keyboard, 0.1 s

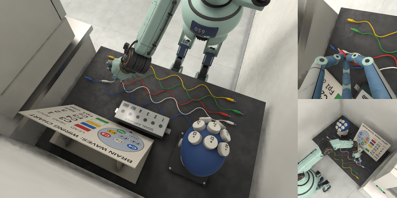R -157 729 474, -46 81 36, 71 58 -41, 6, tips 0 -18 146, 8 0 144, -7 0 144. Base. Camera 839, -1 91 42, 100 1 0

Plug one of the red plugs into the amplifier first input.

> d17 r9 s19 k2 e3 l5 x2
